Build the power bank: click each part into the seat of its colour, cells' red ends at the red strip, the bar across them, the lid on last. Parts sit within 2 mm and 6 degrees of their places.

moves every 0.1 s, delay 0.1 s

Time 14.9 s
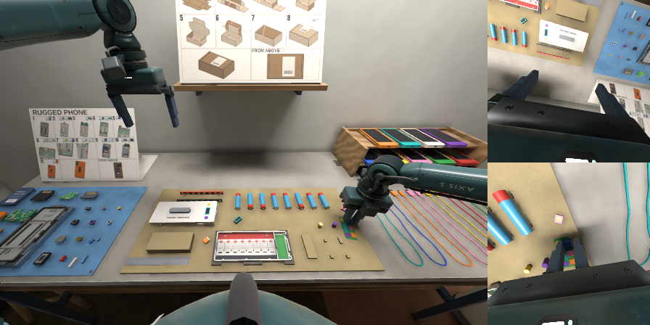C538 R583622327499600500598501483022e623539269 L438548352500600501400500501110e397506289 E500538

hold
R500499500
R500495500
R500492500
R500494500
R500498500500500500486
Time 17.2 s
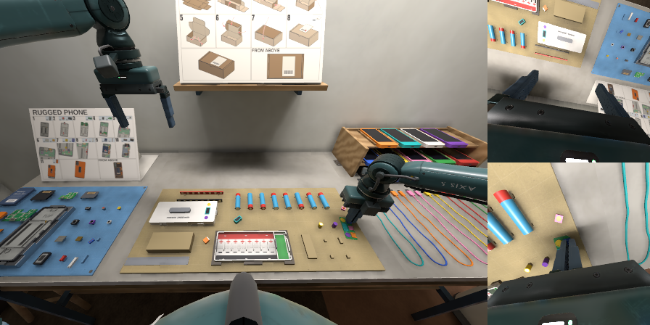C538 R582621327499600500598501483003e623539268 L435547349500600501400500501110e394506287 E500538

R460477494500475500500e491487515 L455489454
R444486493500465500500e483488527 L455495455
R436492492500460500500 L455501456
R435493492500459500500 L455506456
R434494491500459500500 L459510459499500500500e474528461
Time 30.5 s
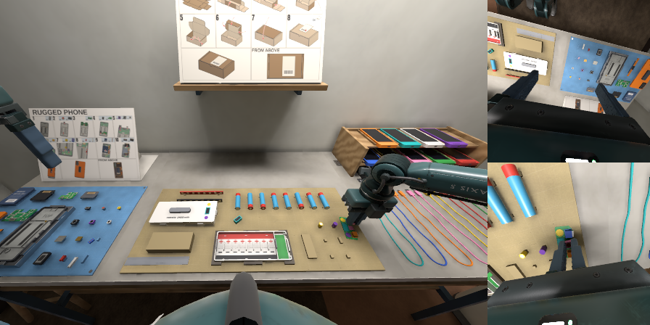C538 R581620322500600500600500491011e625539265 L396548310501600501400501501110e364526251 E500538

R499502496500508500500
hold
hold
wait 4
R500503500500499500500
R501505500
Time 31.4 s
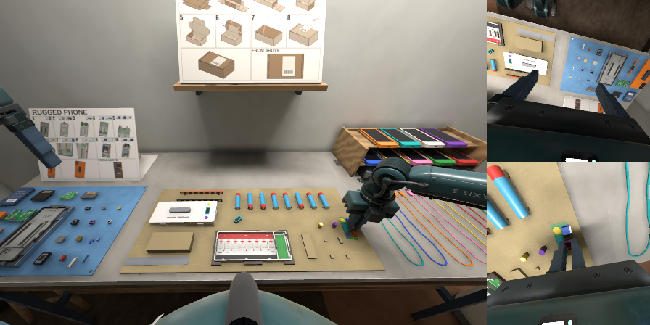C538 R581620321500600500599500484011e625540265 L396548310501600501400501501110e365526251 E500538

R501504500500499501500
R500502500
R500502500
R500502500
R500502500
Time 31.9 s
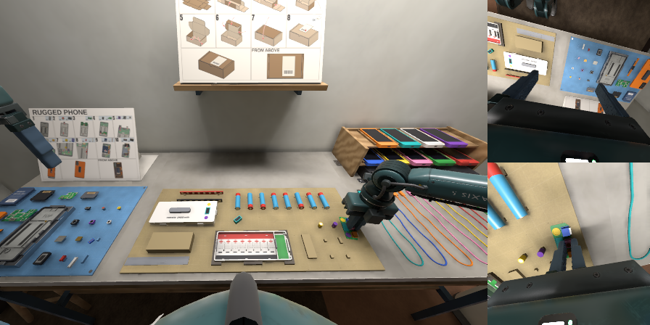C538 R581622321499600500599501486011e625540265 L396548310501600501400501501110e365526251 E500538

R500501500500500499510
R500500500500500500506
R500500500500500500500
hold
hold
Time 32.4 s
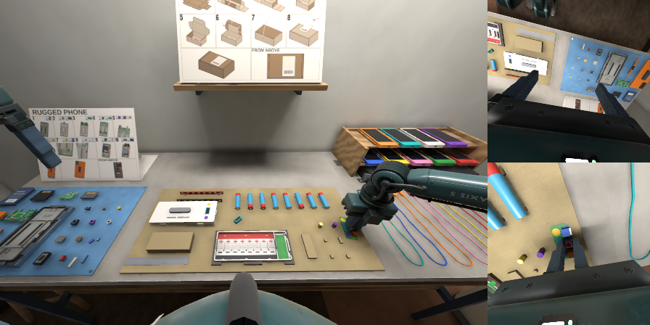C538 R581622321499600500599501485017e625540265 L396548310501600501400501501110e364526251 E500538

R500496500
R500493500
R500494501
R500497501500500500483
hold
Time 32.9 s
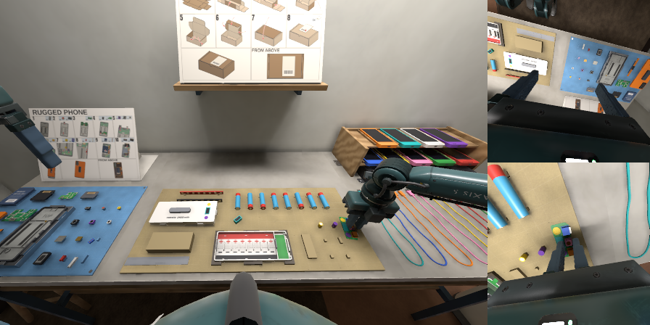C538 R581620321499600500599501486015e625540265 L396548310501600501400501501110e365526251 E500538

hold
hold
R500501500
R500505500
R500509499
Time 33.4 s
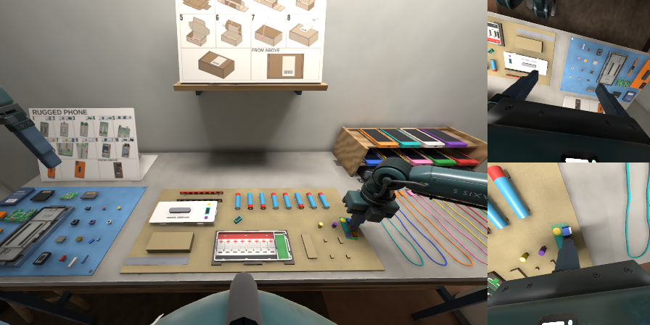C538 R581620321499600500599501486000e625540265 L396548310501600501400501501110e365526251 E500538

R500511499
R500513499
R500514499
R500516499
R500517499
hold
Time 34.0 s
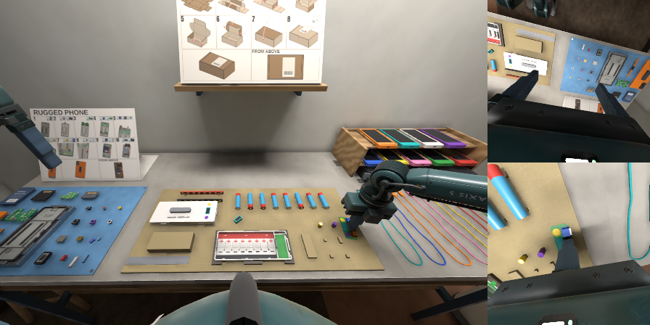C538 R582622322500600501599500486000e625541266 L396548311501600501400501501110e365527252 E500538

hold
R500506499
R499495499e501496497
R491484500500497501500e499492501
R478475502501494501540
R459478503500488500500
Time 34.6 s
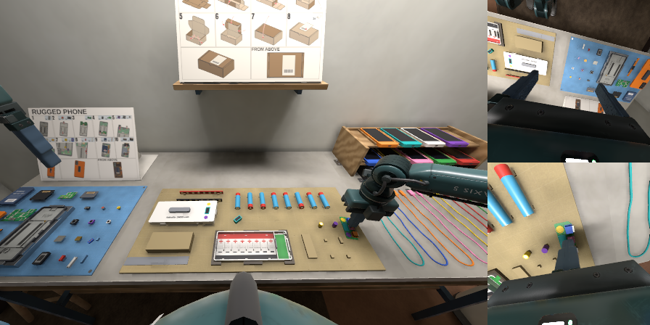C538 R579617321499600500599501488000e625539265 L396548310500600501400500501110e364526251 E500538

R442485505500483500500
R433490505500481500500e470488546
R432492504500481500500e464490547
R433494505500481500500e458492546
R433497505500481501500e453494543
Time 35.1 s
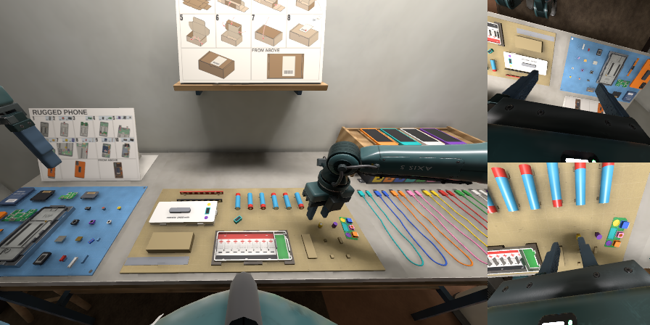C538 R544610324500600500597500523040e608533290 L396548310500600501400500501110e365526251 E500538

R433501505500481501500
R433503505500480501500
R433506505500480500500
R433509504500481500500
R440509504500483501500
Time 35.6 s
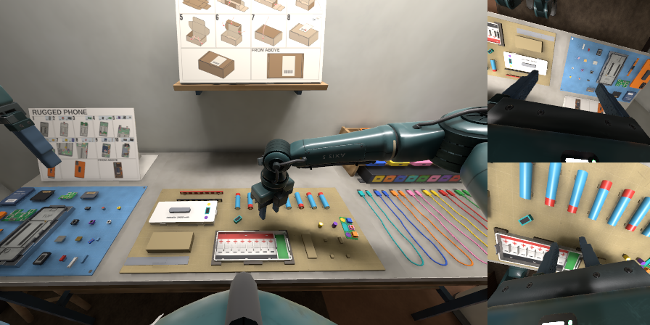C538 R512612326500600499585500553040e585534305 L396548310500600501400500501110e365526251 E500538

R449508504500485501500
R464507503501490501500
R478505502501494501500
R490502502
R497500501500499500500
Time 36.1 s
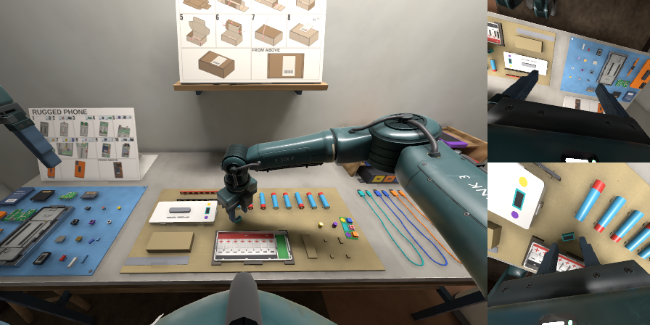C538 R492615327500600499572501569040e563538312 L396548310500600501400500501110e365526251 E500538

hold
hold
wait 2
R501506501500502500500
R501512501500504500500
R501514501
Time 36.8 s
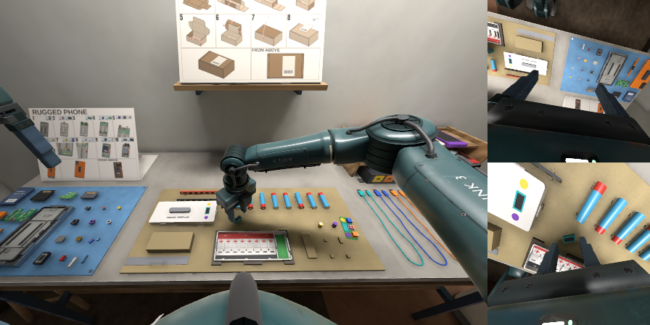C538 R492617328500600499574501568040e562539312 L396548310501600501400501501110e365526251 E500538

R500512500
R500509500
R500506500
R500503500
R500501500500500500472
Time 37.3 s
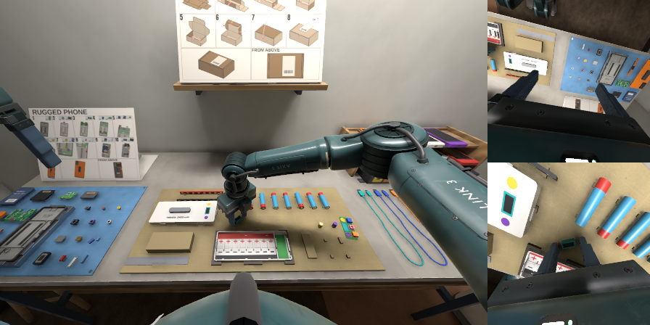C538 R492622328500600499575501567040e562542312 L396548310501600501400501501110e365526251 E500538

hold
hold
hold
hold
hold
R500495500
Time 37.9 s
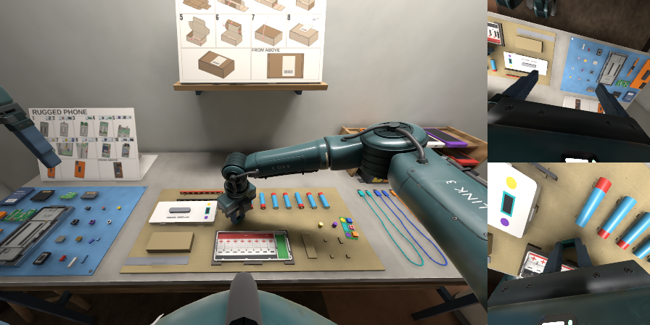C538 R492622328500600499575501567025e562542312 L396548310501600501400501501110e365526251 E500538

R501488499
R509478499501498500500e511483498
R520470499500495500500
R539462498500491500500
R556459497500488499500
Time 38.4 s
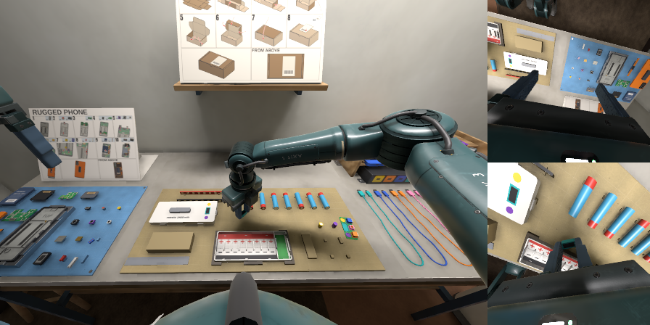C538 R497612327499600500571501570025e567536311 L396548310501600501400501501110e365526251 E500538

R564469496500486499500
R565484495499485499500
R565495495499485500500
R565500496499485500500e551500465
R564504496500485499500
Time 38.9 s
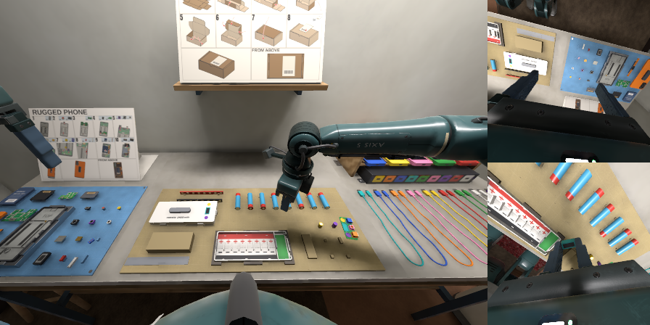C538 R531600325499600500551501586025e597530298 L396548310501600501400501501110e365526251 E500538

R564508496500485499500
R564517495500485499500
R563524495500485499500
R558530496500486499500
R549533497500488500500
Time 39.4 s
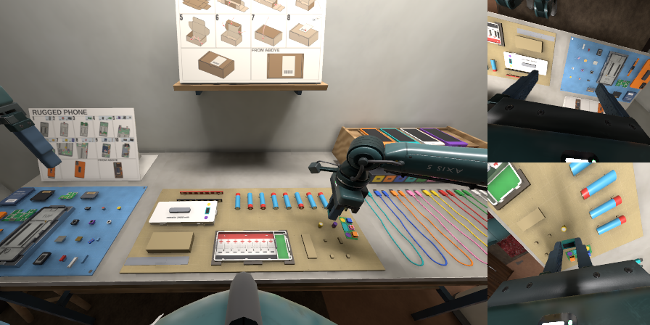C538 R564608323499600500525500597025e619536276 L396548310501600501400501501110e364526251 E500538

R535529498500492500500
R522520499500495499500
R510510499
hold
hold
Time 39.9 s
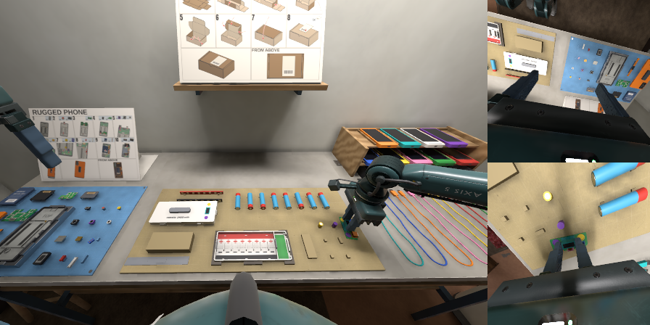C538 R577619322500600500515500599025e624541267 L396548310501600501400501501110e365526251 E500538

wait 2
R499502500500500501500
R499504500
R499504499
R500502500
R500502500
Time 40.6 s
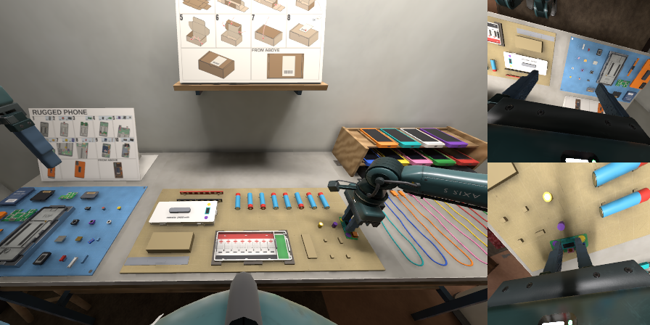C538 R577620321499600500515500599025e624542267 L396548310501600501400501501110e365526251 E500538

R500502500e498498503
R500502500e498497503
R500501500500501500510
R500501500500501500506
hold
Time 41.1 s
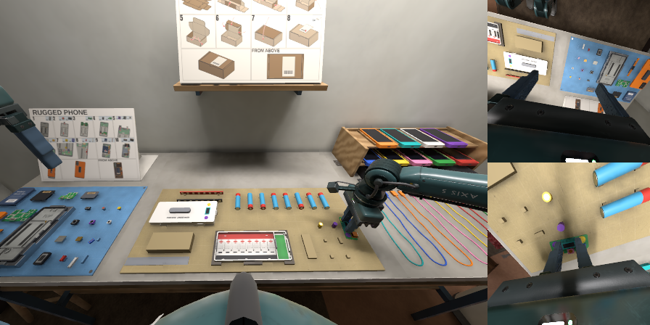C538 R577621322499600500515500599025e624541268 L396548310501600501400501501110e365527251 E500538

R500500500
R500499500
R500496500
R500493500
R500494500
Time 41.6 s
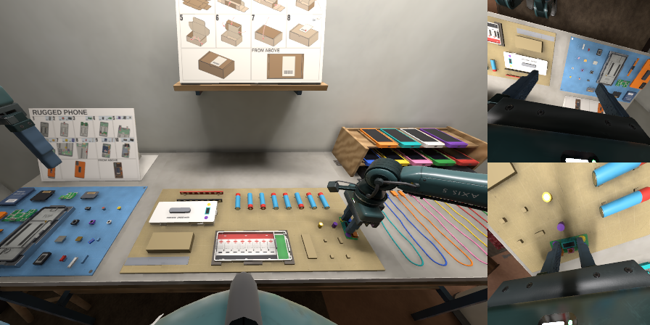C538 R577621322499600500516500599031e624541267 L396548310501600501400501501110e365526251 E500538

R500497500500499500483
hold
hold
hold
hold
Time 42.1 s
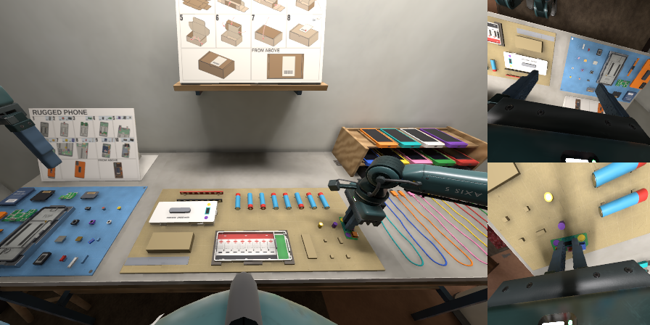C538 R577619322499600500515500599014e624540267 L396548310501600501400501501110e365526251 E500538

R500504500
R500508500
R500511500
R500513500
R500515500
R500516500
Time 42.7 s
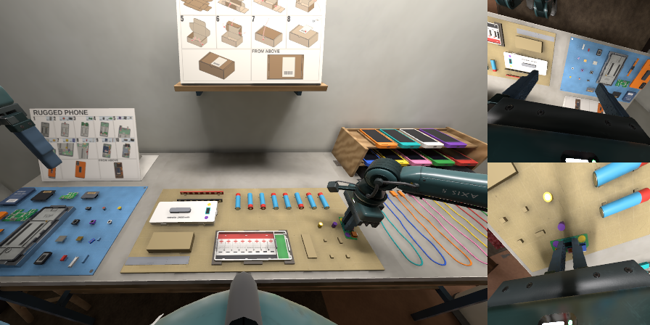C538 R577621322499600500515500599014e624541268 L396548311501600501400501501110e365527252 E500538

hold
hold
R500508500
R500500500
R502498500
R504497500500500500519
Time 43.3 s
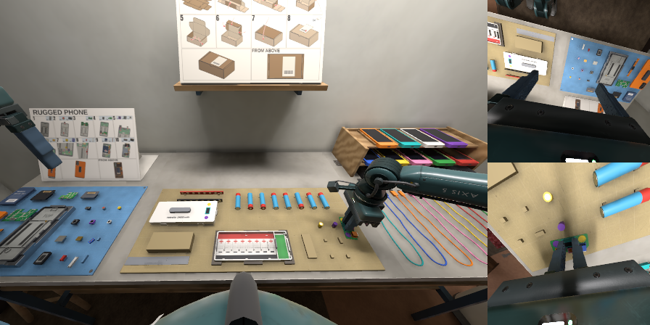C538 R577620321499600499515501599014e624541267 L396548310501600501400501501110e364527251 E500538

hold
hold
hold
hold
hold
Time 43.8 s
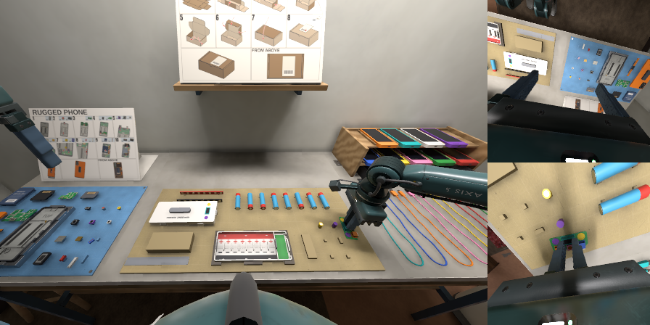C538 R578620322499600499515501599017e624541267 L396548310501600501400500501110e365526251 E500538

hold
hold
R500501500
R500504500
R500506500
R500505500
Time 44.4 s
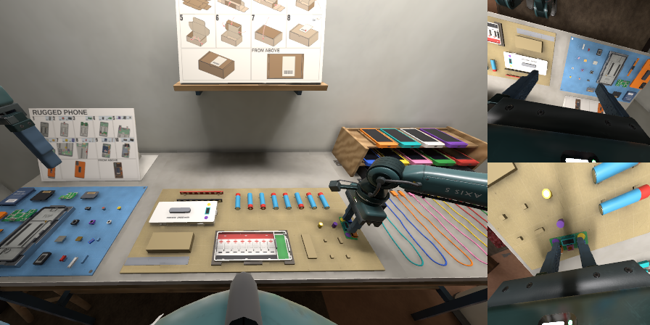C538 R578620322499600499515501599033e624541267 L396548310501600501400501501110e365526251 E500538

R500502500500500500479
hold
hold
hold
hold
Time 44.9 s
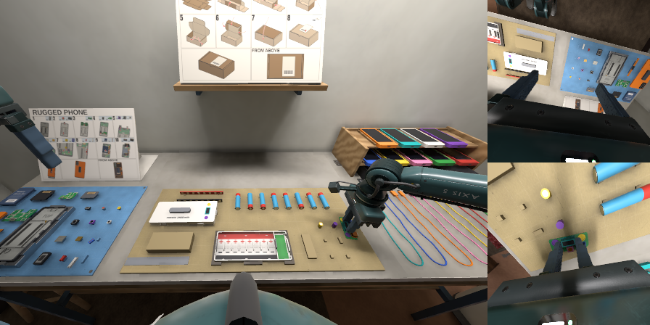C538 R578621322499600500515501599025e624541267 L396548310501600501400501501110e365526251 E500538

hold
R500496500
R499489499
R492480498
R481474495500499500500
R463476491500497500500e492489515
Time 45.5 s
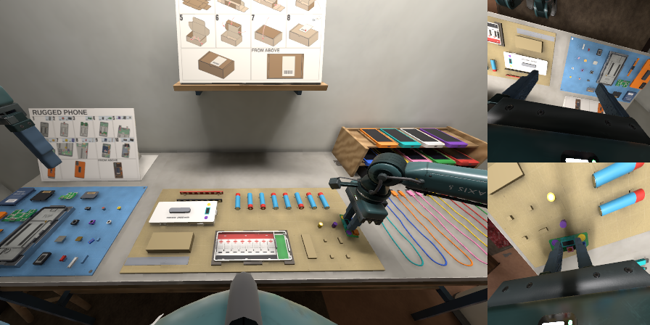C538 R576616321499600500515501599025e624540266 L396548310501600501400501501110e364526251 E500538

R448483487500495500500e485488526
R441490485500495500500e479490534
R440495484500495501500e474492537
R440500485500495501500e469494540
R441506484500495501500
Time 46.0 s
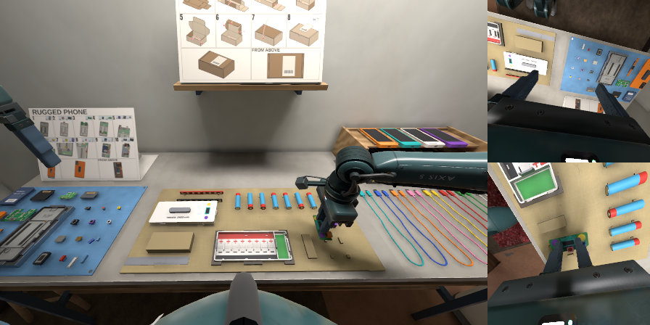C538 R548609313500600500506500600025e616535280 L396548310500600501400500501110e365526251 E500538

R445509486500495501500
R453510488500496501500
R467509492500497501500
R480506495
R491502497
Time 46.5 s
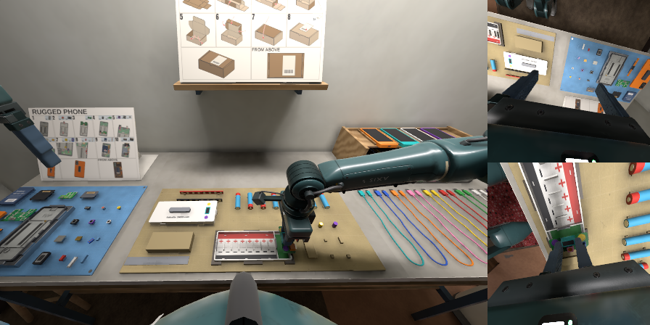C538 R525613307499600499499501600025e598536298 L396548310500600501400500501110e365526251 E500538

R498501499
hold
hold
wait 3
R500502500501499499500
R500505500502499499500
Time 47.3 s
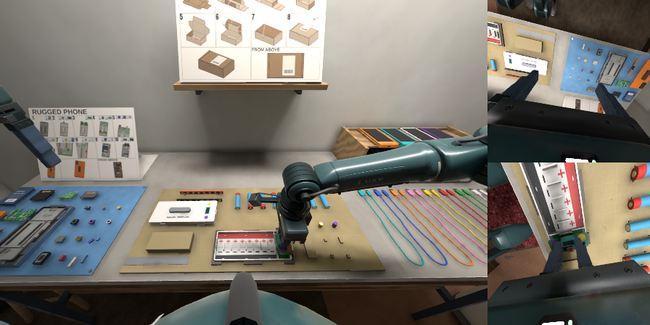C538 R523613307499600499499501600025e596537300 L396547310501600501400501501110e365526251 E500538

R500507499503499499500
R500508499504500500500
R498507500
R497505500
R497503499
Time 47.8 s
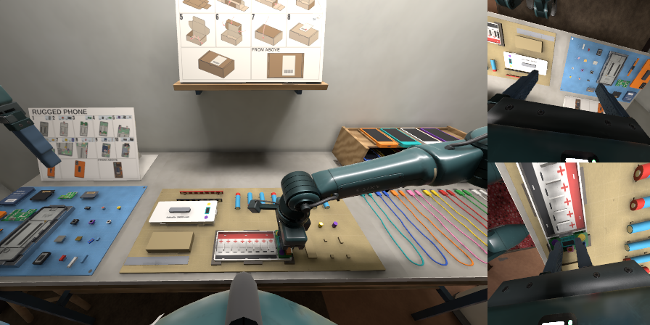C538 R523617306500600504498496600025e595538300 L396547310501600501400501501110e365526251 E500538

R499502497499500500500
R499503498497500500500
R500504500496500500500
R500505501496500501500
R501506501498500501500
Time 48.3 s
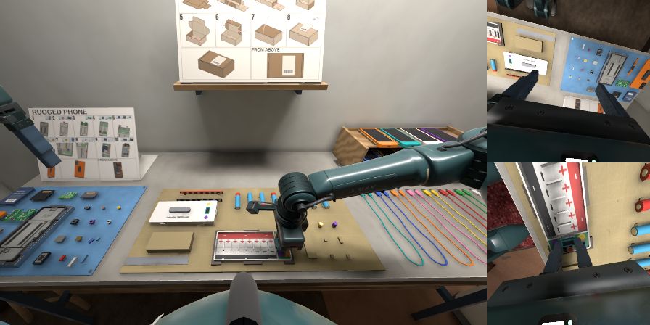C538 R523618306501600501498499600025e594539301 L396547310501600501400501501110e365526251 E500538

R501507501
R501508501
hold
hold
hold
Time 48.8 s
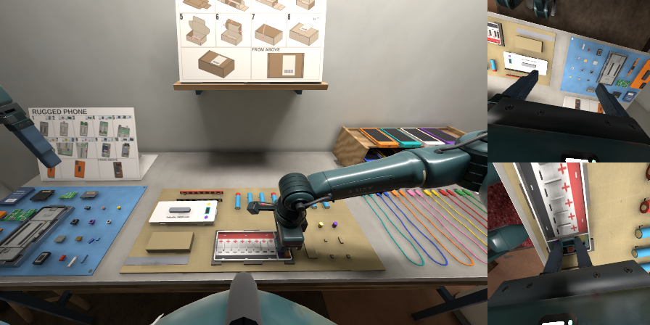C538 R523620306500600499498501600025e594540301 L396548310501600501400501501110e365526251 E500538

hold
R500507500
R500512500
R501514500e497504502
R501516500
